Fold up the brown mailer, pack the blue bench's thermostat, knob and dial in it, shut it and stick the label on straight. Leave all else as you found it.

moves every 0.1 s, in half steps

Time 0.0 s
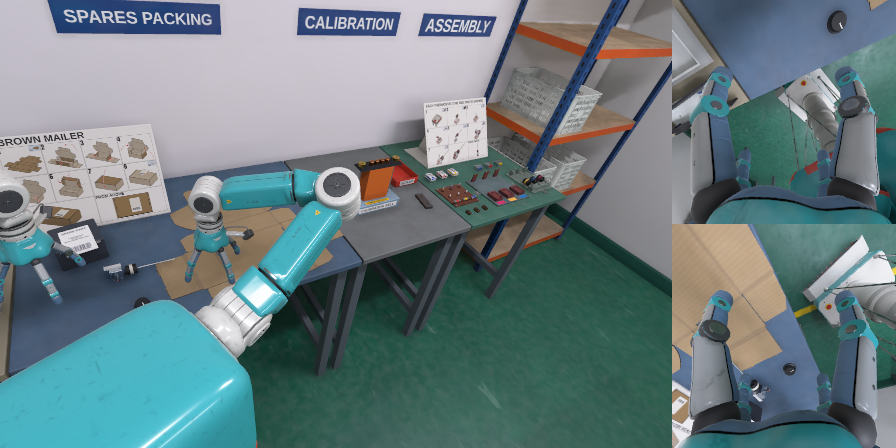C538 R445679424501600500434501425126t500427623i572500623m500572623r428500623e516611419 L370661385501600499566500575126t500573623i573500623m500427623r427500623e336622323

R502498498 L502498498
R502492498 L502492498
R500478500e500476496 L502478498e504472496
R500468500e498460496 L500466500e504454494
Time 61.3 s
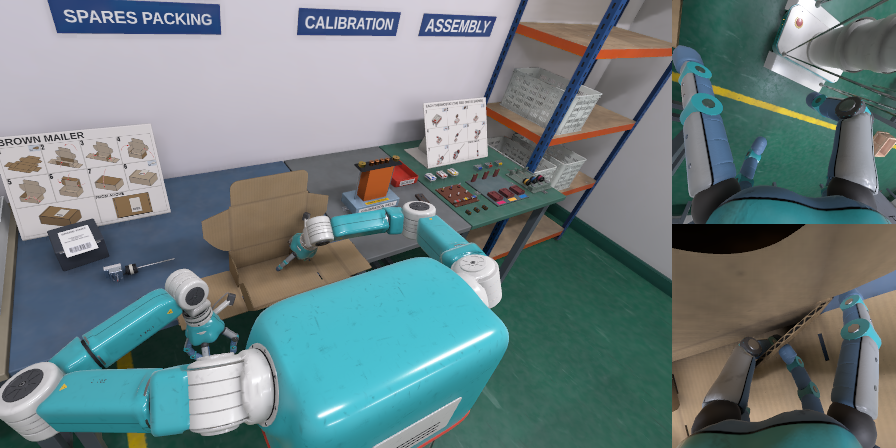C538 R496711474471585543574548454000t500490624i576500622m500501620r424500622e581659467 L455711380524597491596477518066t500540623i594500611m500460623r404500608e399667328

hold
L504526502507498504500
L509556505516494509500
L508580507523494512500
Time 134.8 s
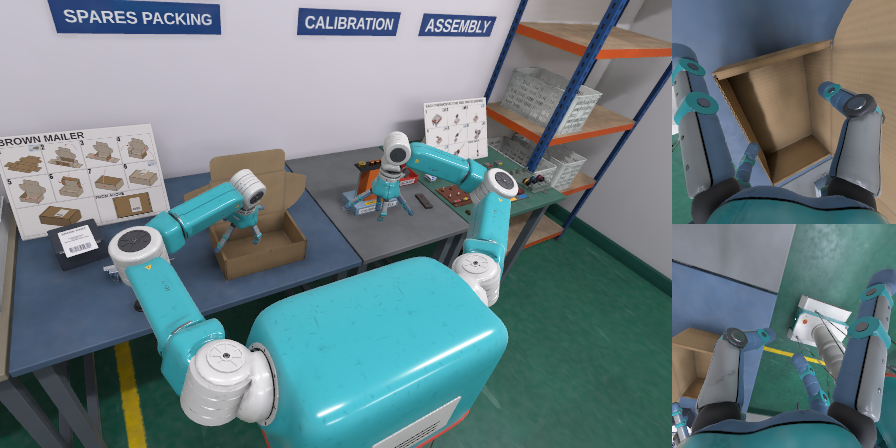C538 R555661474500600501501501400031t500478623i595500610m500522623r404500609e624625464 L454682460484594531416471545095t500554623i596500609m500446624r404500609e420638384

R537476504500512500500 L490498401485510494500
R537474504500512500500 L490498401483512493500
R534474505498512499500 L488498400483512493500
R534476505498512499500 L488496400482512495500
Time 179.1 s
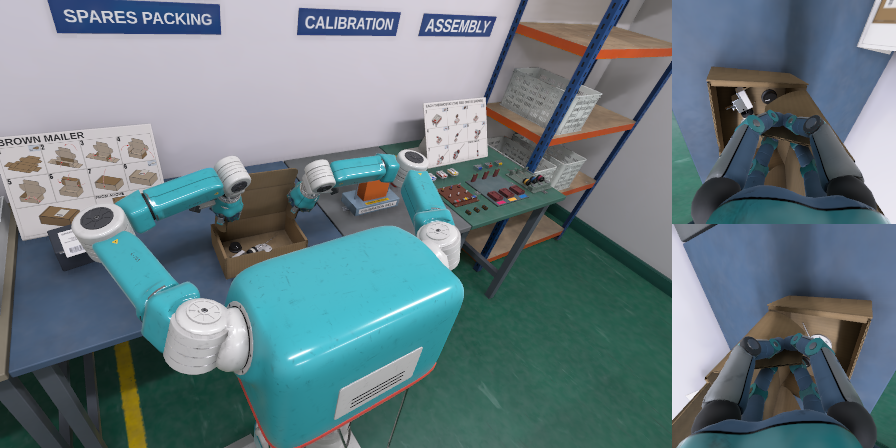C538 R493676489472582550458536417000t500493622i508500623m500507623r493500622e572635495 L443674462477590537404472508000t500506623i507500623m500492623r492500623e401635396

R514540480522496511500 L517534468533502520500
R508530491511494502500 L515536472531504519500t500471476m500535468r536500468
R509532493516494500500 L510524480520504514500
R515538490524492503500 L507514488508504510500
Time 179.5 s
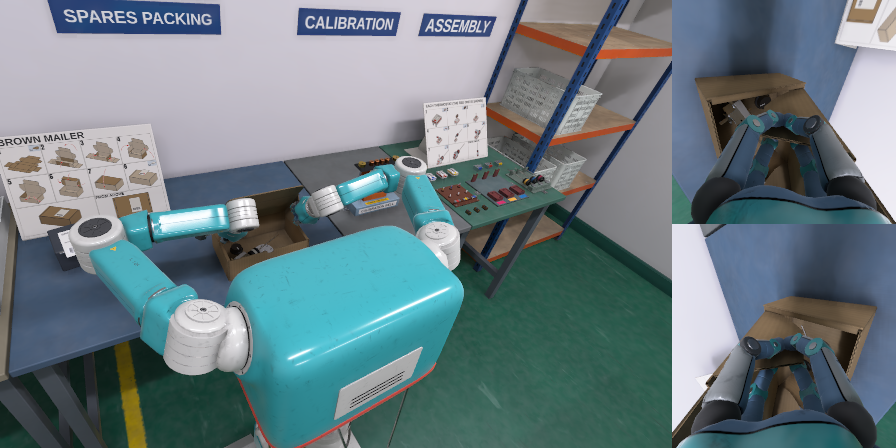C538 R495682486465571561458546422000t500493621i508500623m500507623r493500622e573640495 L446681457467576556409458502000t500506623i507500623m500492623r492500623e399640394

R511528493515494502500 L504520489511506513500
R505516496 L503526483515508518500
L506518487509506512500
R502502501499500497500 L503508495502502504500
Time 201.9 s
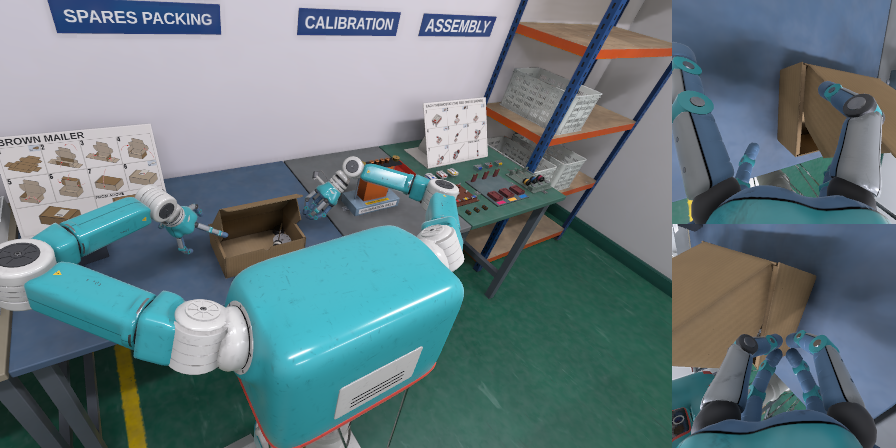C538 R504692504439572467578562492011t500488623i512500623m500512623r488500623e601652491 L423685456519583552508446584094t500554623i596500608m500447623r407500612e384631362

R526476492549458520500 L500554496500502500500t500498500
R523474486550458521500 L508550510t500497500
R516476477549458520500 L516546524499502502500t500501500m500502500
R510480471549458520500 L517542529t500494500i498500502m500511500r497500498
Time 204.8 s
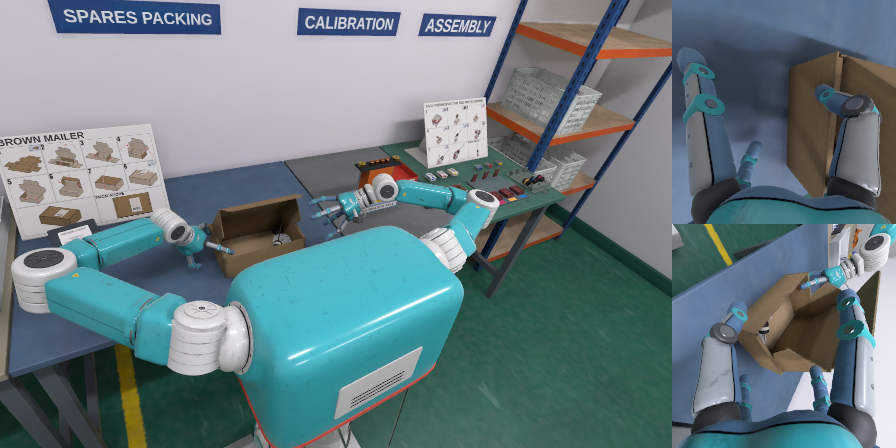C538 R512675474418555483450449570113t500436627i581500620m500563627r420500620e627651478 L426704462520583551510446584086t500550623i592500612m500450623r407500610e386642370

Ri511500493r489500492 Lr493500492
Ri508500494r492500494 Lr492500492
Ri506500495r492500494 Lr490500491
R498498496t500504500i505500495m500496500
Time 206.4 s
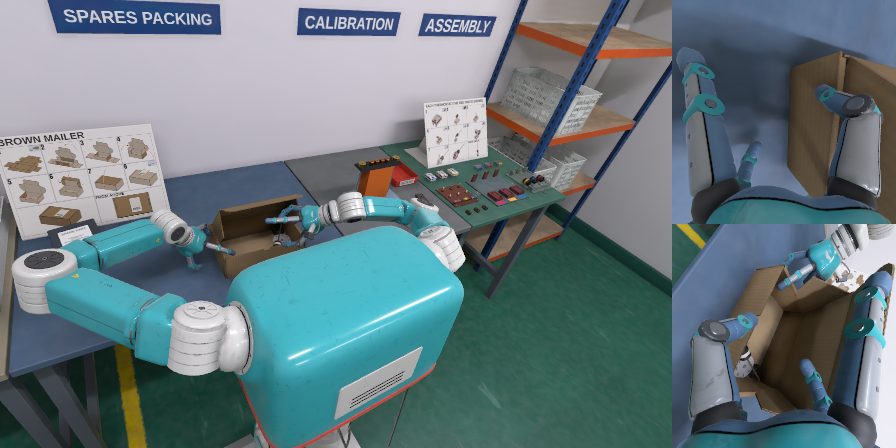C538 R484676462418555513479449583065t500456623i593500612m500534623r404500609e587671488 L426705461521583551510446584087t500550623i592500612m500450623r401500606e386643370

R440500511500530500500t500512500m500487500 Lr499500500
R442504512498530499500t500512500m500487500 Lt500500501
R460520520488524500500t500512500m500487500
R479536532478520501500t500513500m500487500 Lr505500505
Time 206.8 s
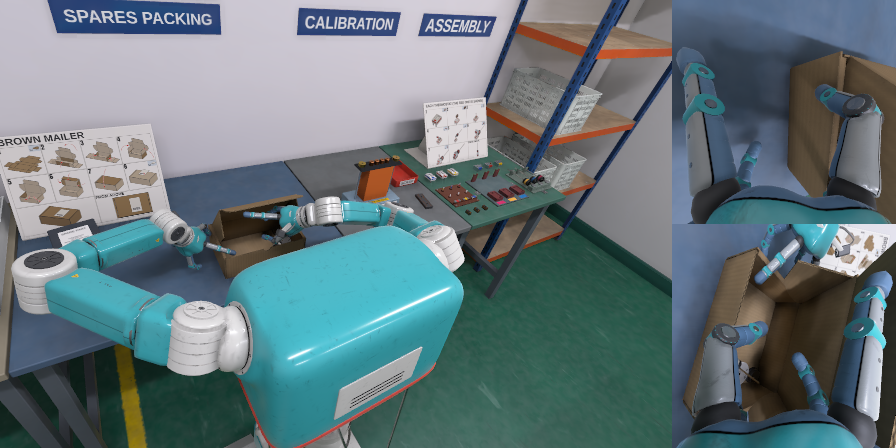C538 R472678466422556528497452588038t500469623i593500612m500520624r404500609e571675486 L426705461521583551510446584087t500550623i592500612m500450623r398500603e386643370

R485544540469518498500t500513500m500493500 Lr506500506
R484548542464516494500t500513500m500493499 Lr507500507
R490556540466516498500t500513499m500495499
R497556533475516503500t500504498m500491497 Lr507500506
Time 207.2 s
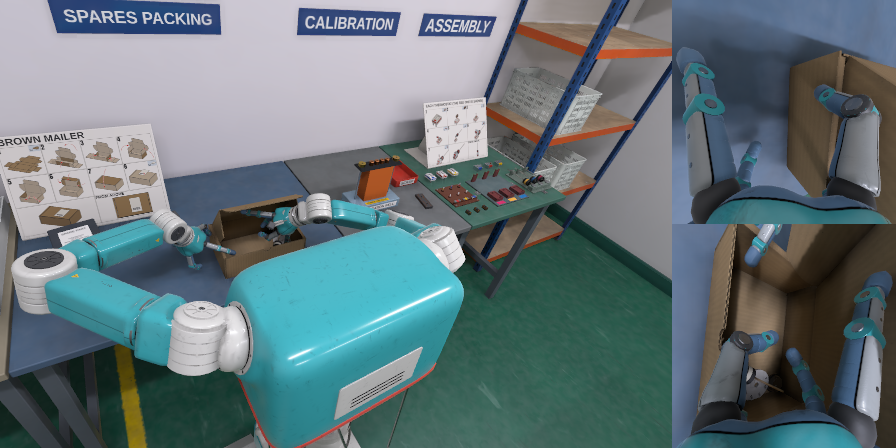C538 R470690475427564523508475597014t500485624i593500612m500512623r404500609e573681483 L427705461521583551510446584086t500550623i592500612m500450623r401500605e386643370

R492534514487508506500t500511493i502500499m500480488r502500501
R483508494498498508500t500502500i504500497m500498499r499500499 Lr507500506
R470496484507492509500t500510496i502500498m500489493r501500500
R460492481513490510500t500510496i497500503m500491494r503500503
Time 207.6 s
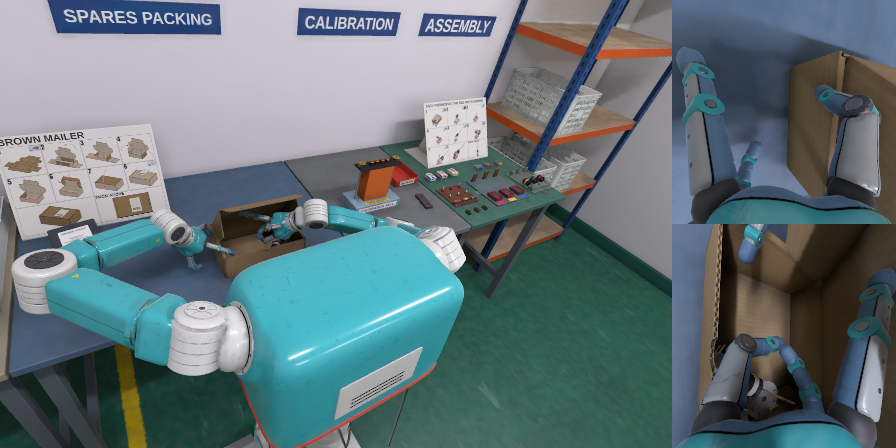C538 R466694475424561521510480597000t500491621i595500610m500503619r406500611e572685481 L427705461521583551510446584086t500550623i592500612m500450623r403500607e386643370

R463494480512486507500i493500506r507500505 Lr506500505
R479496485510486503500t500503498i492500506m500496498r508500506
R508492502501500498500t500498501m500504502r506500504
R533486515492514493500i498500501r505500503 Lt500501499r506500506
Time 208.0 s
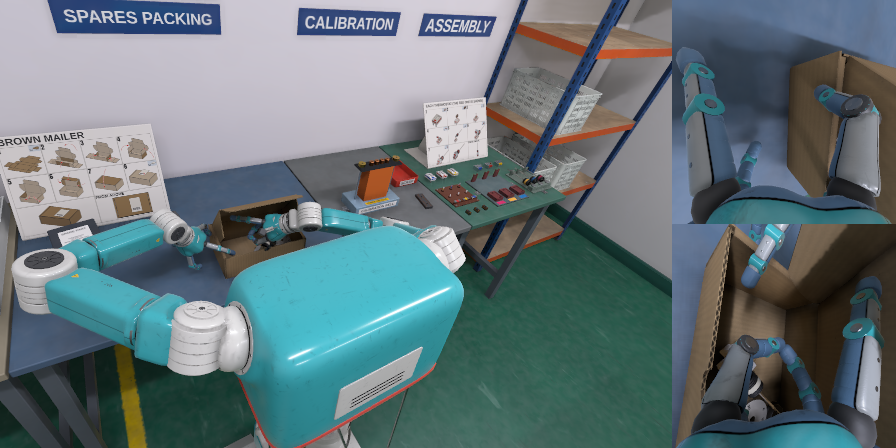C538 R461693473421558519505475597000t500492621i587500616m500502619r413500616e570684481 L427705461521583551510446584086t500550623i592500612m500450623r404500608e386643370

R544470508497510489500r501500501
R543454491511500486500t500502499m500498499
R534448471526490492500t500498501i510500492m500503502r489500491e500470516 Lt500502500
R522448460534486502500t500504498i507500495m500495497r492500494 Lr506500505
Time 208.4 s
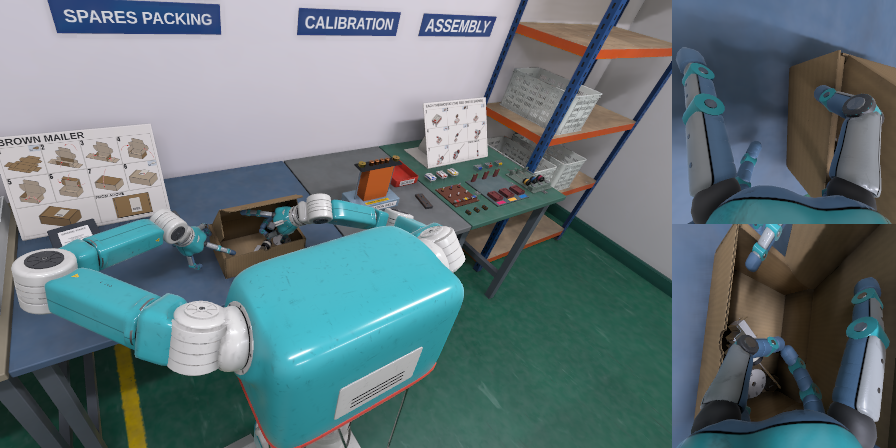C538 R470685471426562525504467594000t500492621i588500615m500504620r412500616e571678484 L427705461521583551510446584086t500550623i592500612m500450623r402500607e386642370

R518450459533484503500t500509495i501500500m500488492r496500497 Lr506500505
R517454464528480500500t500511494i495500504m500485490r501500501 Lr506500505
R534470474516476500500t500506497i495500504m500492495r506500504 Lr507500506
R555486482504472500500t500498501i495500504m500502501r507500505
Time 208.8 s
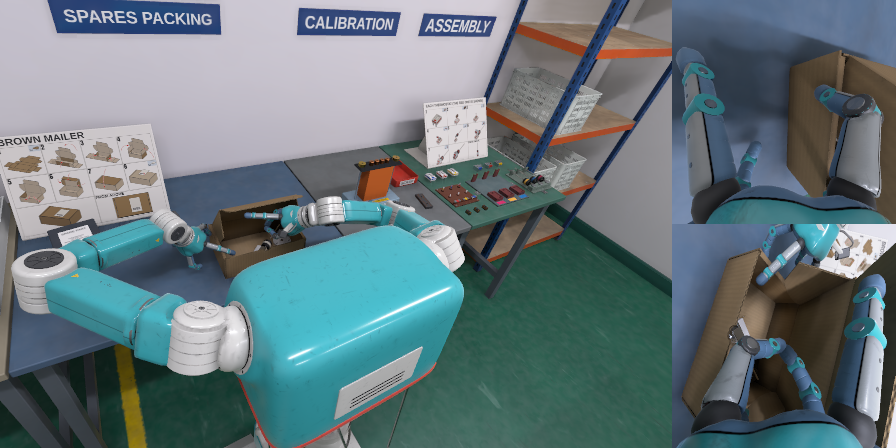C538 R475676464421555525491449586000t500493620i589500615m500502619r410500614e573673487 L427705461521583551510446584086t500550623i592500612m500450623r403500608e386643370

R564494487500470500500t500497501m500503502r503500502 Li502500498
R565496490500470500500t500496502i508500493m500506503r491500493 Lt500502501
R578496498500464500500t500501499i507500494m500499499r492500494 Li504500496
R593496509500458500500t500506497i505500496m500492495r497500498
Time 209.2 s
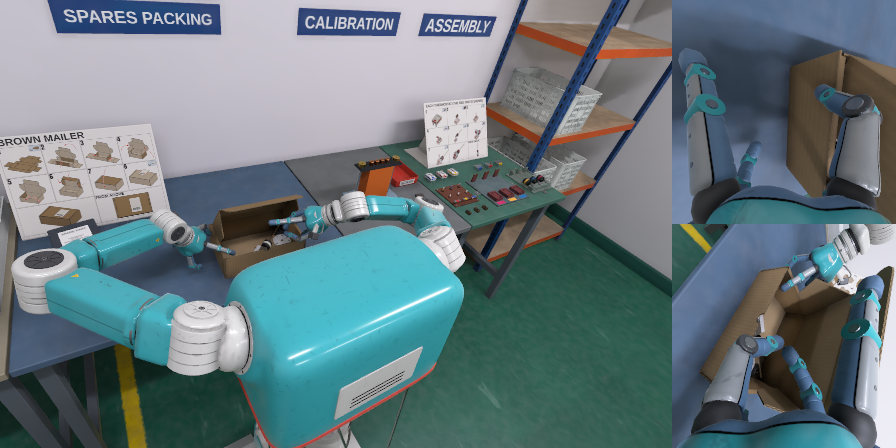C538 R491676462417556505471449581002t500490622i590500614m500506621r408500612e597667488 L427705461521583551510446584087t500550623i591500613m500450623r403500608e386642370

R585494530500464500500t500509495i499500501m500487492r502500502
R569494548500474500500t500510495i497500502m500487492r505500504 Lr507500506
R560494555500480500500t500502499i494500504m500497499r507500505 Lr507500506
R553494551500482500500t500498501i496500503m500503502r505500504
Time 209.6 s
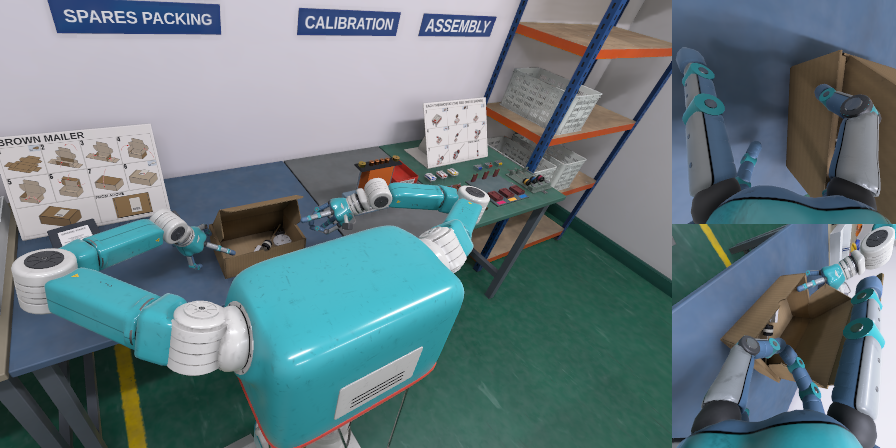C538 R507675470418556487454449573000t500493621i587500616m500502619r411500615e623649481 L427705461521583551510446584087t500551624i592500612m500450623r403500608e386642370

R533494531499488502500t500496502i507500494m500508504r495500496 Lt500502499
R513496510t500497502i511500492
R502498501500498500500
Lt500501500i502500498
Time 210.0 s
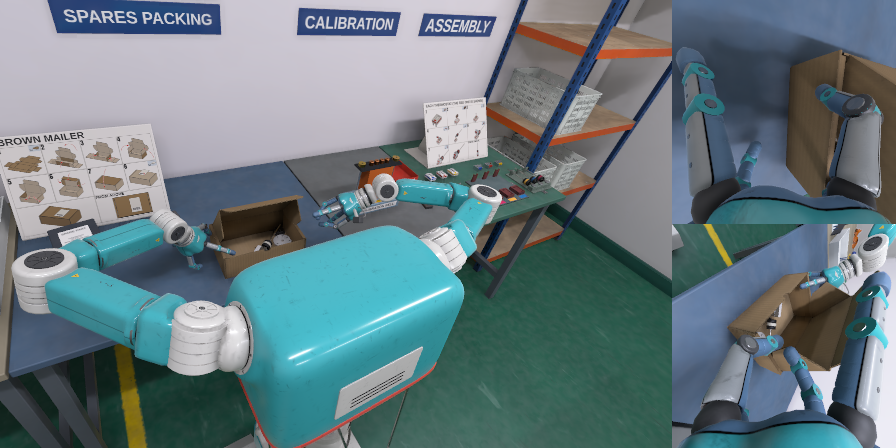C538 R512674474418555482450449570006t500490623i593500611m500509623r408500612e627647479 L427705461521583551510446584087t500551623i592500612m500450623r403500608e386642370

Rr497500497
Rt500501500m500499500r497500497 Li504500496r508500507
R501498498m500500501
Rt500492504i497500503m500509504r500500499 Lr508500506
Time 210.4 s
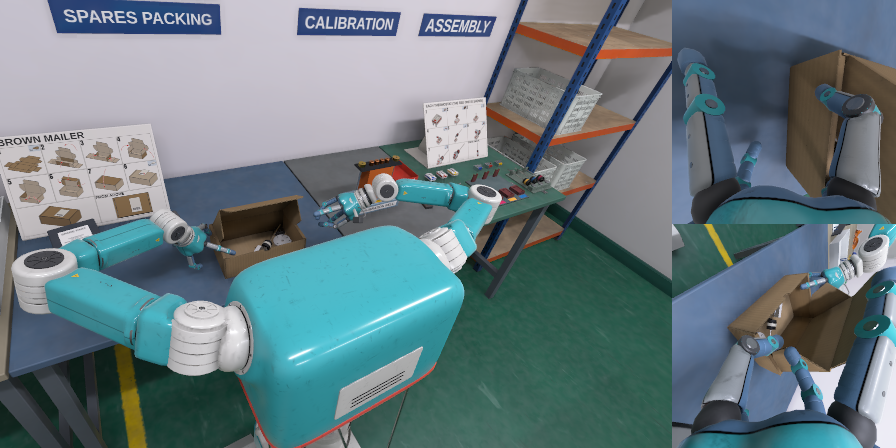C538 R512674474419555482450449570006t500490623i596500608m500510624r407500612e627647479 L427705461521583551510446584087t500551623i592500612m500450623r403500608e386642370

Rt500471507i490500508m500529506r507500505 Lr506500506
Rt500451504i482500512m500550503r515500509
Rt500452498i479500512m500554497r517500509 Lt500501500r507500506
Rt500461493i484500508m500541494r512500506 Lt500500499
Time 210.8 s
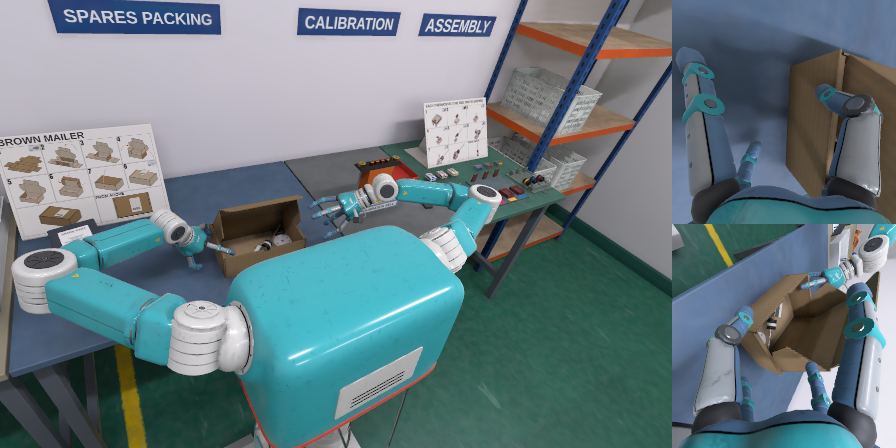C538 R512675474419555482450449570102t500442628i579500620m500557628r425500623e627647479 L427705461521583551510446584087t500551623i592500612m500450623r403500608e386642370

Rr505500502 L498504499501500503500t500500499r507500506
Rr500500499 Lt500499500i502500498
Rr498500498 Lt500500501r508500506
Rr497500497 Li504500496r509500506
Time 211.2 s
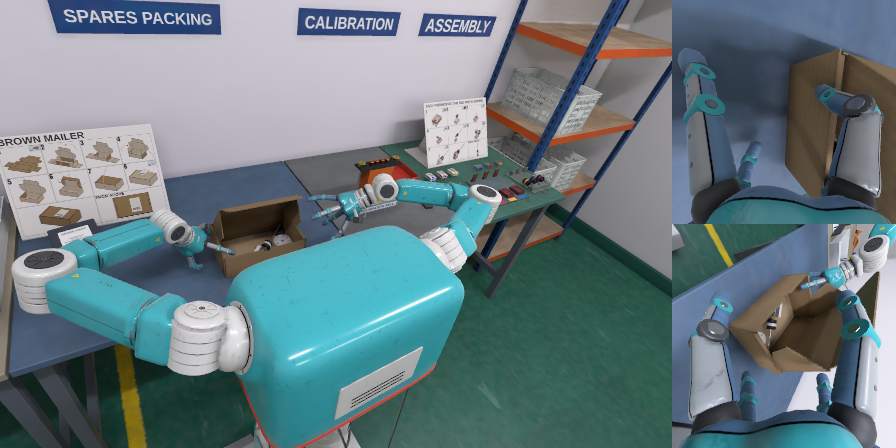C538 R512674474419555482450449570126t500427623i573500623m500572624r431500626e627647479 L427705461521583551510446584087t500550623i591500613m500450623r405500610e386642370

R502492501498504499500t500505500i494500500m500497499r500500497 L496506500r508500506
R507464509485528498500t500513500i487500500m500489499r509500497 L496508500r505500504
R512434519471552499500t500513500i487500500m500489500r508500498 L497510498r506500504
R514420523463564499500t500511500i488500500m500489500r508500499
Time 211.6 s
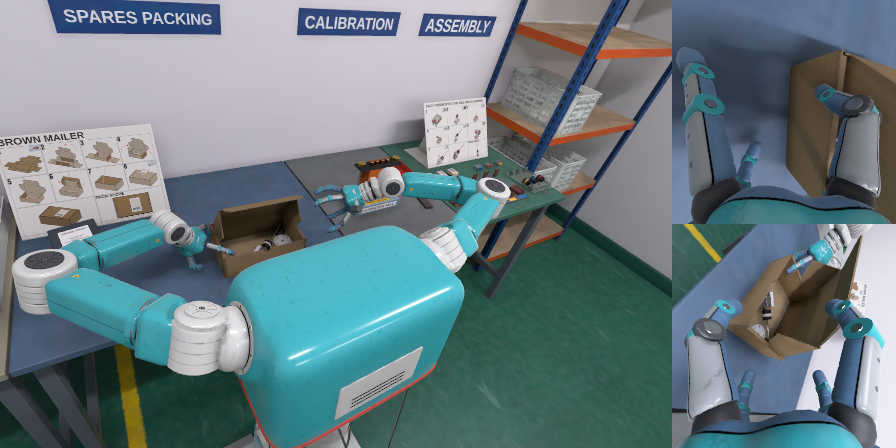C538 R514665477416555496471461587110t500439623i561500623m500562623r439500624e630639477 L427705461521583551509446584087t500550623i592500612m500450623r406500610e386643370

R510420522462566498500t500507500i488500500m500488500r510500499 Lr507500505
R496422519462564498500t500505500i494500500m500488500r511500500 Li502500498
R479424515462564498500t500505500i495500500m500496500r510500500 Lr504500504
R460430509462564498500t500505500i496500500m500496500r505500500 Li504500496
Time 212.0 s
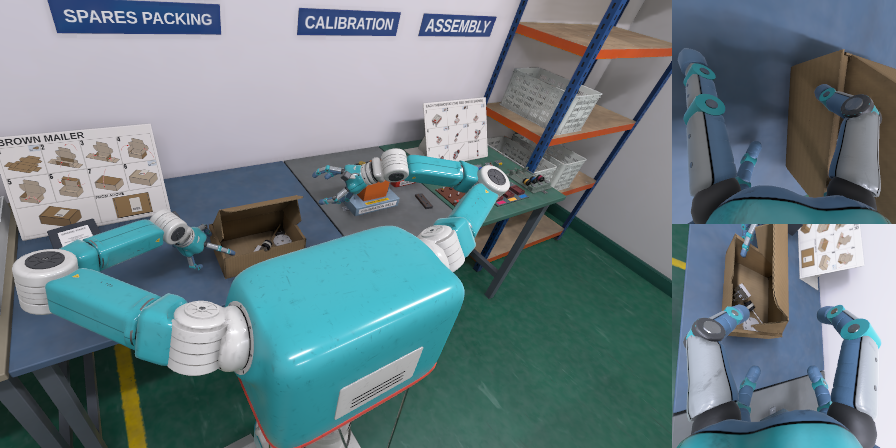C538 R512649482422559521517487598093t500446623i553500623m500552623r449500623e626631479 L427705461521583551509446584087t500550623i591500613m500450623r405500609e386643370

R444438504462566498500t500503500i498500500m500499500r501500500
R431450498462568498500t500503500i487500499m500486499r512500499
R424460491462568498500t500499500i498500500m500498500r501500500
R421470483463566496500t500504500i493500500m500494500r507500500 Lr506500506
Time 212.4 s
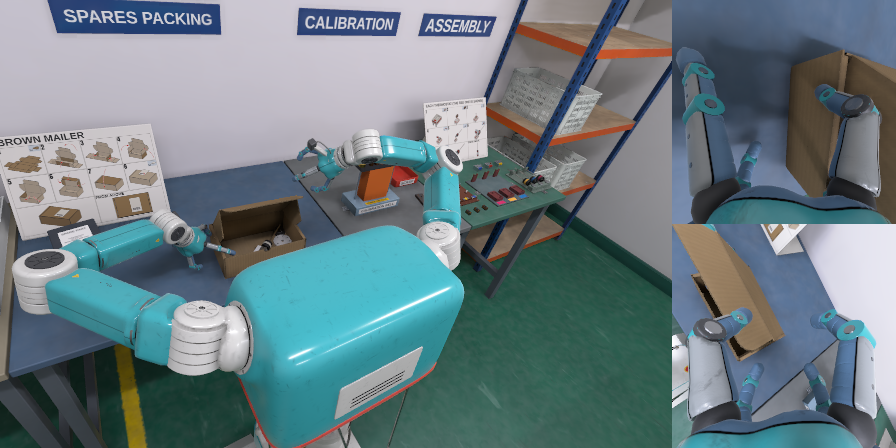C538 R496639482438568539562513577083t500448623i545500623m500545623r455500623e594627493 L427705461522583551509446584087t500551623i592500612m500450623r404500608e386643370

R420482478463566496500t500502500i504500501m500504500r495500500
R419492472462568498500t500503500i503500500
R419500468463566499500e371450469 Li502500498
R420508466464566497500m500502500r498500500e393436457
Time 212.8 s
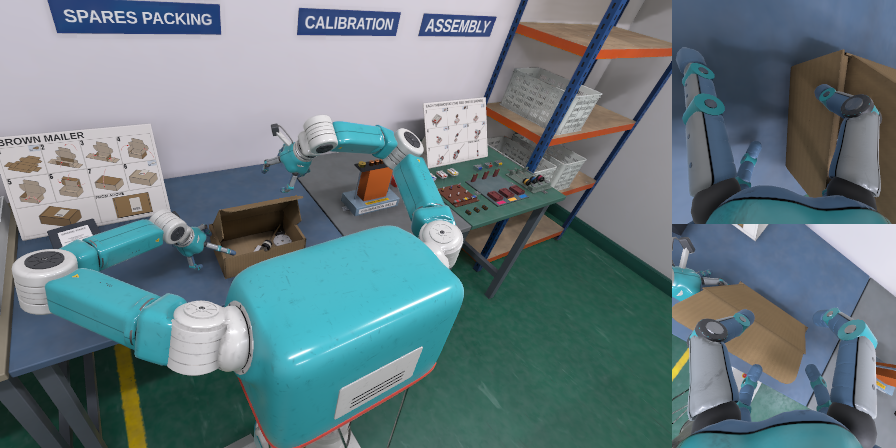C538 R479638476461581543591527532083t500451623i548500623m500548623r452500623e561617490 L427705461522583551509446584087t500551623i592500612m500450623r402500607e386643370

R423510470464566497500e399452451
R424518471463566499500e404472449 Li502500498
R425526473463564499500e413482447
R428530476477540500500e425502455
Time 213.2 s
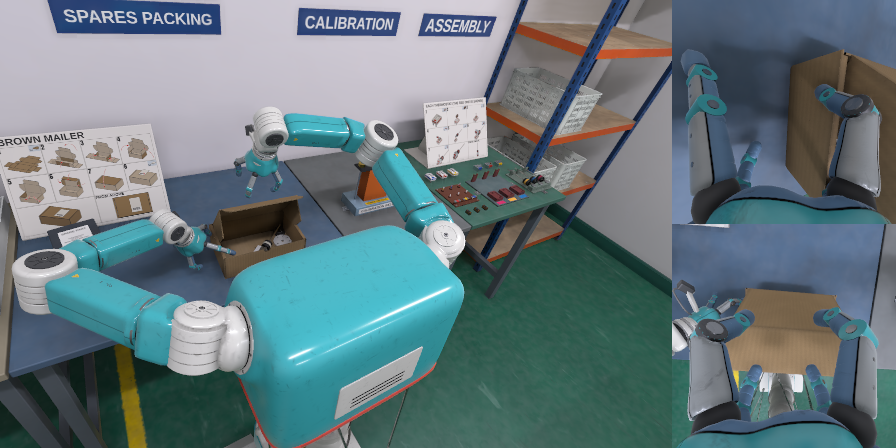C538 R463643470482592534594526479084t500451623i549500623m500548623r451500623e540609479 L427705461522583551509446584087t500551623i590500614m500450623r402500607e386643370

R436534478493514500500
R460524485 Lr508500507
R484508492
hold
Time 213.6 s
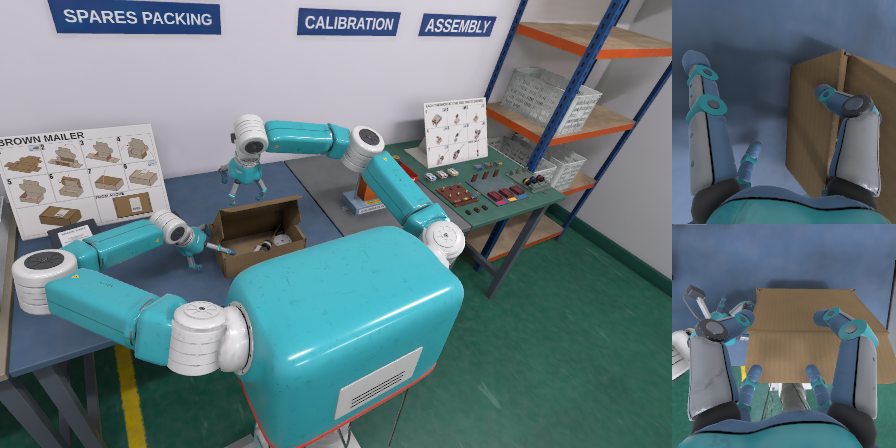C538 R455648467482593533594526476084t500451623i549500623m500548623r451500623e531611473 L427705461522583551509446584087t500550623i590500614m500450623r402500607e386643370

Lr508500507
hold
hold
R503514495
R506530487500502500500 Lt500500499
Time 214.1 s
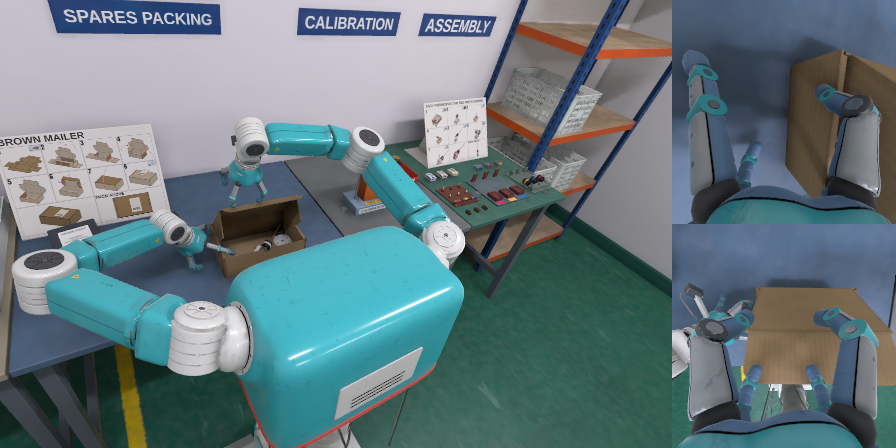C538 R456650467482593533593526476084t500451623i549500623m500548623r451500623e531612474 L427705461522583551509446584087t500550623i590500614m500450623r402500607e386643370

R512538477502502501500
R517540468503500502500
R517540468505500503500 Lr508500507
R514540473507500504500
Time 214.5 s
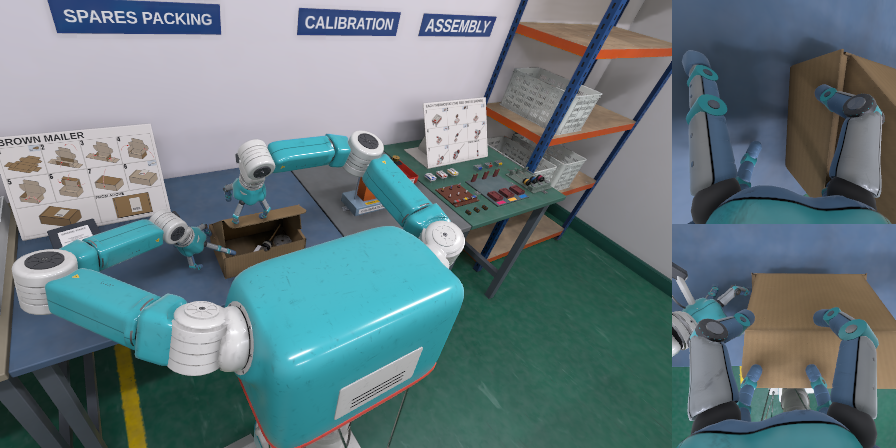C538 R459659460481591536593529477084t500451623i549500623m500548623r451500623e532616476 L427705461522583551509446584087t500550623i590500614m500450623r402500607e386643370

R509540482507500504500 Lt500500501
R503538490507500504500m500501500r499500500
R499536497509500505500 L496508500r508500506
R497534505509500505500 Lr508500506
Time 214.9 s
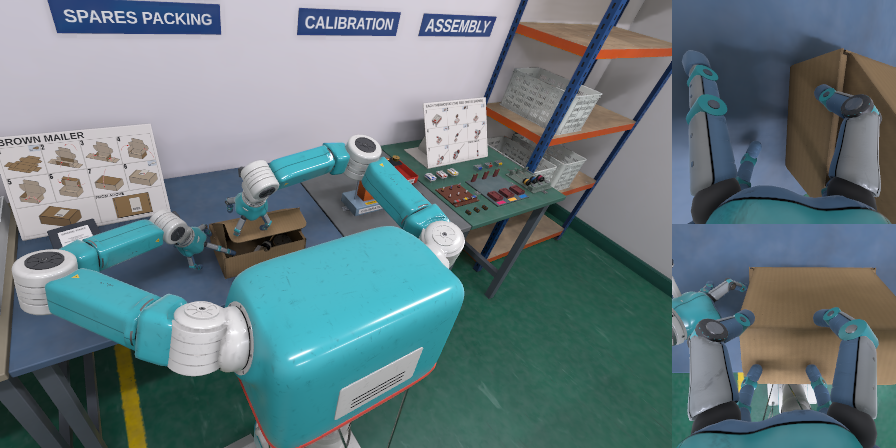C538 R460667459477588542592534479084t500451623i549500623m500549623r451500623e532619476 L427705461522583551509446584086t500550623i590500614m500450623r402500607e386643370

R493532512508500502500m500501500
R492528516508500502500 Lr509500507
R493518515505500503500 Lr510500507
Lr508500506
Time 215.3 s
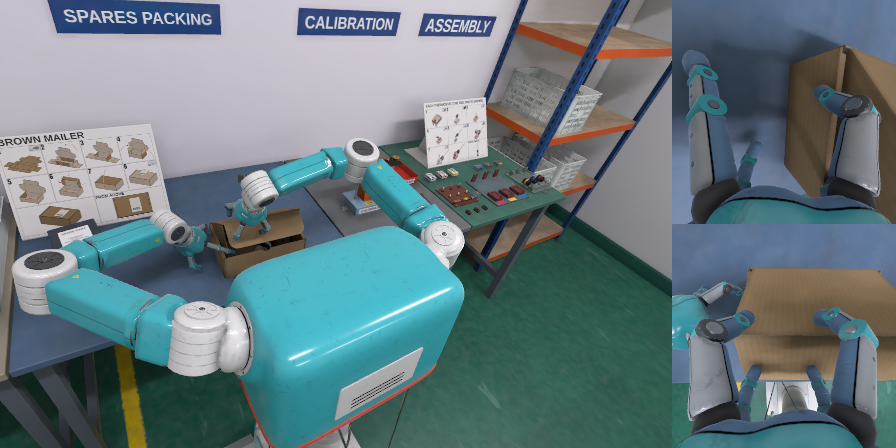C538 R459672461476586545591536480085t500451623i549500623m500549623r450500623e531622477 L427705461522583551509446584086t500550624i590500614m500450623r404500609e386643370

Lt500501499r508500505
R497502505m500500501 Lr508500505
Lr507500504
Lt500502500r506500503
Lr505500503
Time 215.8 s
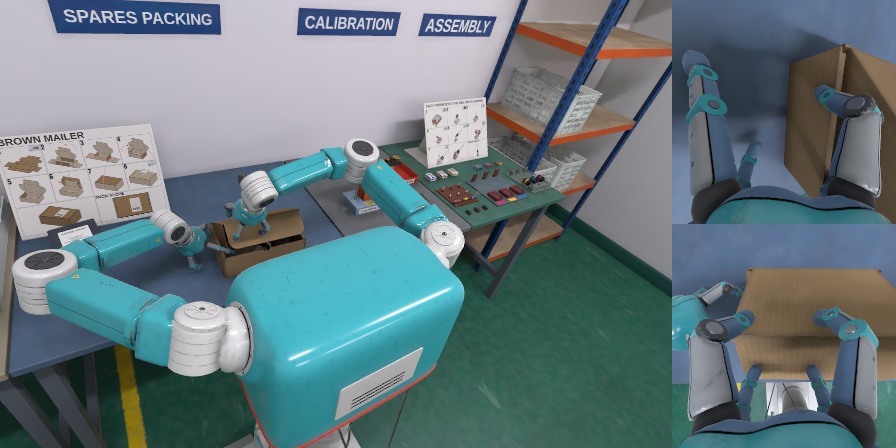C538 R459672461476586545591536480085t500451623i549500623m500549623r450500623e531622477 L427705461522583551509446584086t500550623i590500614m500450623r405500610e386643370

Rm500500501 Lr503500501
Lt500500501r506500502
Rm500499501 Lr504500502
Lt500499500
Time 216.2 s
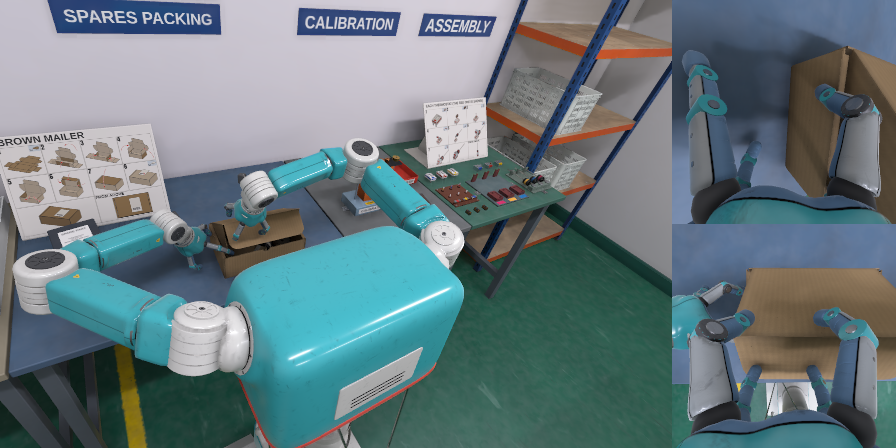C538 R459672461476586545591536480085t500451623i549500623m500550623r451500623e531622477 L427705462521583551509446584087t500551624i590500614m500450623r410500612e386643370

L499508497r499500499
L499512497
R497508505502500501500 L498512496r498500499
R496518507m500498500
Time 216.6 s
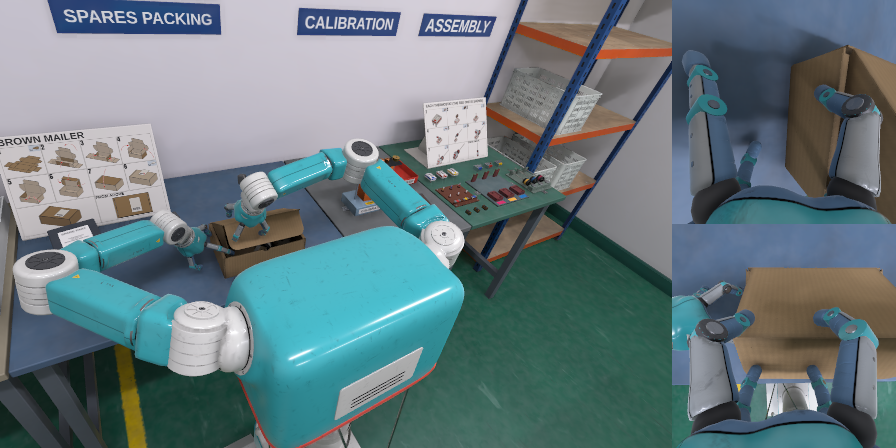C538 R459673461476586545591536479085t500451623i549500623m500550623r451500623e531622477 L427706462521583551508446584086t500550623i590500614m500450623r409500611e386643370

R493522512503500502500 Lr497500499
R490518517 Lt500501500
R486516524494500499500m500497500
R485516528485500493500r501500500 Lr502500503
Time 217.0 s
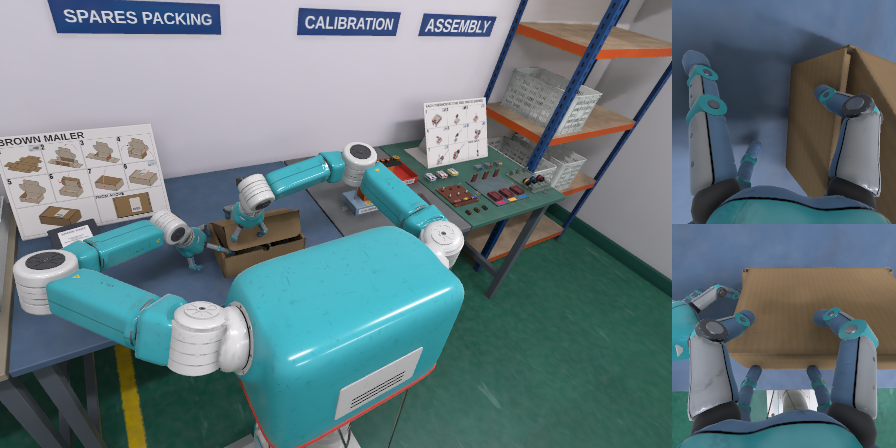C538 R457677464477588542591534478085t500451623i549500623m500550623r450500623e531625477 L427706462521583551508446584086t500550623i590500614m500450623r403500607e386643370

R485512528483500490500 Lr504500504
R487508525483500490500 Lr503500503
R489506522482500491500m500497500 Lr505500505
R489506522484500492500
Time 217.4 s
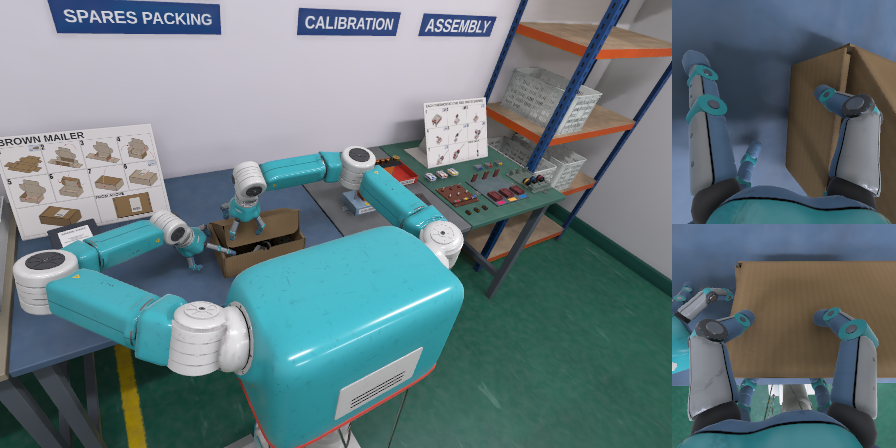C538 R455679468484594531594525475085t500451623i549500623m500550623r450500623e530628477 L427706462521583551508447584086t500550623i590500614m500450623r402500606e386643370

R492504516489500496500m500496500r502500500 Lr506500505
Rr503500501 Lr506500506
R496500507502500501500 Lr506500506
R496500507m500495501r504500501 L499510497r507500506
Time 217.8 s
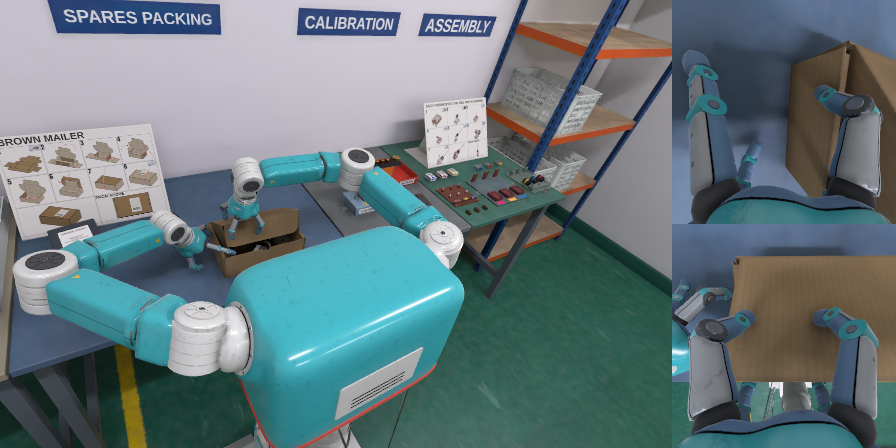C538 R454680468486596526594521474086t500451623i549500623m500550623r449500623e530629477 L427706462521583551508446584086t500550623i590500614m500450623r401500606e386643370

R498500508502500501500 Lr507500506
R498504508491500495500m500494501r504500500 Lt500502501r509500508
R497508510481500489500r504500500
R497510510476500486500r504500500 Lr509500507
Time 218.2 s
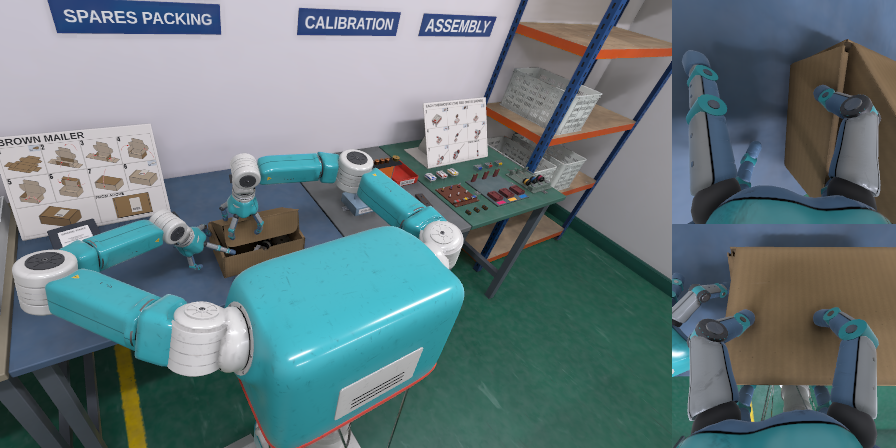C538 R454681469491598516595513472084t500451623i549500623m500549623r451500623e529630477 L427705461522583551507446584086t500549624i590500614m500450623r403500608e386643370

R498510508475500487500m500495500 Lt500503500
R499508506484500492500 L499508497
Ri498500501r504500500 L498502496r509500507
L488494488r509500507
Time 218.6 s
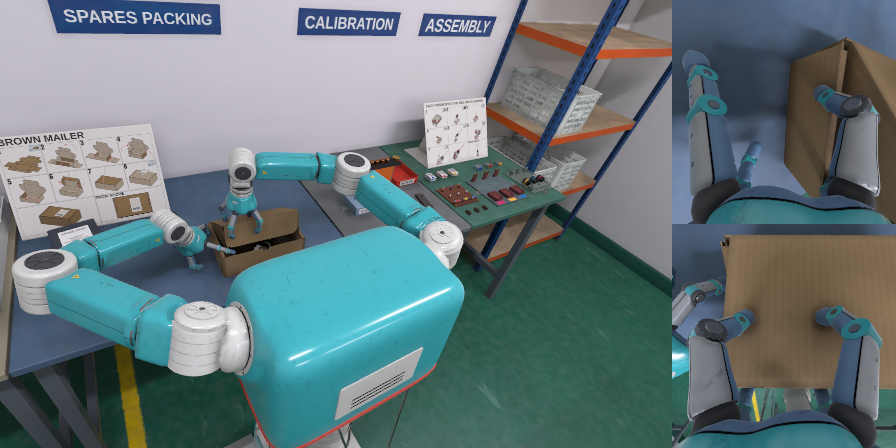C538 R454681469495600508596507472085t500451623i551500622m500550624r451500623e527632475 L427705461521584551508447584086t500549624i590500614m500450623r406500611e386643370

L473484479t500504499r509500507
Ri496500502 L446470465t500502499r506500504
Rt500501500 L426460460t500497500i506500494m500503500r498500498
Rt500503500i495500501r501500500 L423480500496490502500t500487500m500512500r494500494
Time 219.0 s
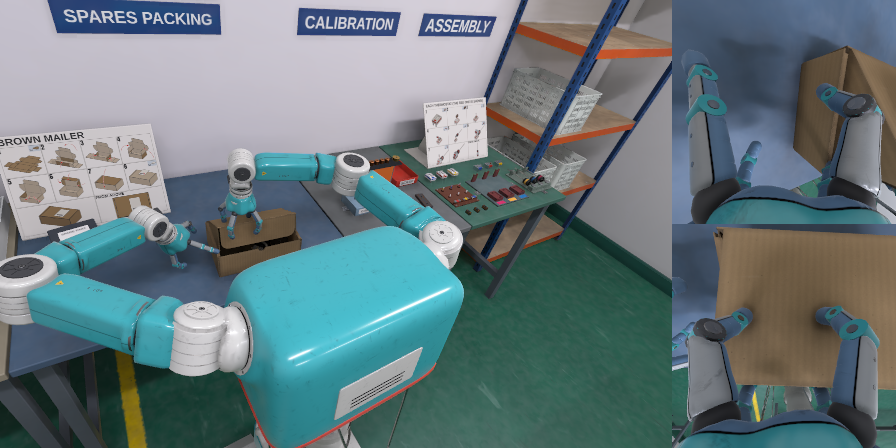C538 R454682469496600508596506471087t500449623i552500623m500549623r453500623e527632475 L415699455519584551508447584086t500551623i591500613m500451623r412500615e384638361

R502502504r499500500 L429510553492476502500r493500494e510504541
Rt500504500i495500500m500494500r504500500 L437522581489470503500t500490500m500512500e522510576
Rt500508500i489500500m500489499r511500499 L436524583487466502500t500490500m500512500
Rt500512499i483500499m500483498r518500498 L437522581488466500500t500489500m500507500
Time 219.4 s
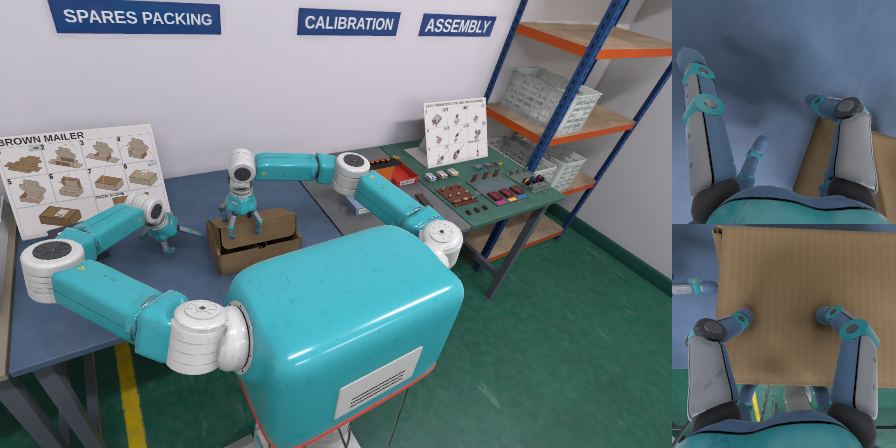C538 R454682469496600508596506471085t500450623i552500623m500549623r455500623e527632475 L401704472507589546488455589058t500537623i592500612m500465623r407500611e388640375

L446526582487466502500t500493499i503500497m500510498r497500498
Rt500508499i487500499m500488499r511500498 L496526577489466503500t500498500i504500496m500503500r497500497
Rt500503500i494500500m500495500r504500499 L551524563489468503500t500495499i504500497m500508498r498500498
Rt500500501i497500500m500499500r501500499 L566512519495478501500t500484495i502500498m500520493r501500501
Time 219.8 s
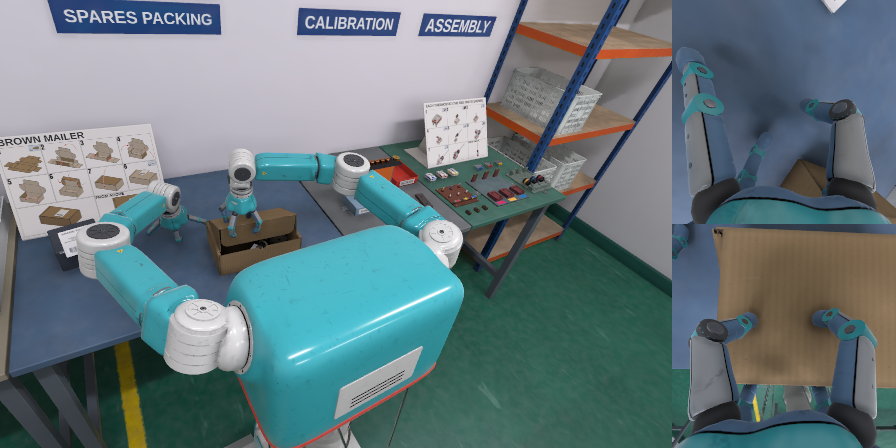C538 R454682469496600508596506471075t500455623i547500623m500543623r459500623e527632475 L403710487497592538468463587044t500530623i593500611m500472622r405500609e400644394

Rt500499500i499500500m500501500r499500500 L556504473t500498500i504500497m500503500r499500499
Rt500498500i501500500m500501500r499500500 L530498466500498500500m500495502
Rm500501500r499500500 L516500484m500489504r499500499
Rt500497500i502500500m500501500r499500500 Lr497500497
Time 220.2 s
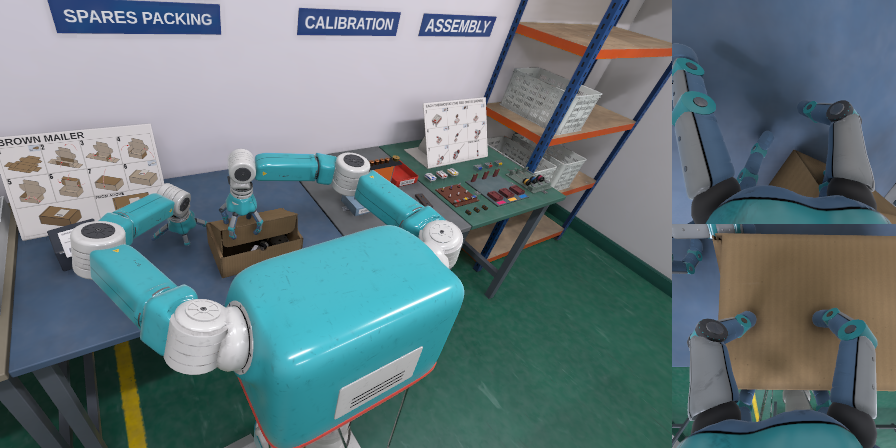C538 R454682469496600507596505472080t500453623i548500623m500546623r455500623e527632475 L407710482496593538464463586043t500529623i596500609m500473623r408500613e398643393

Ri501500500m500503500r495500500
R499498502502502501500i501500500m500503500r495500500 Lr495500496
R504510493510502506500r495500500 Lr495500495
R511526481522502511500 Lr494500495
